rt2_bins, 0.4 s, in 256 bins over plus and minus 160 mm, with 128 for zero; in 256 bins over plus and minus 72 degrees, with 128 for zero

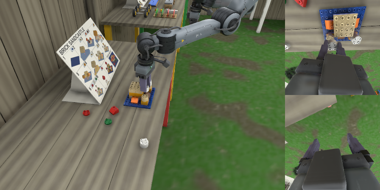R 390 38 140, 0 0 -100, 0 -100 0, 94. L 473 655 95, 0 0 -100, -5 -100 0, 30. Base. Camera 194 1382 660, 29 -73 -62, -93 -37 0

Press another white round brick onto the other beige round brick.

0 128 128 128 128 128 128 0 127 135 111 128 128 127 254 128 128 128
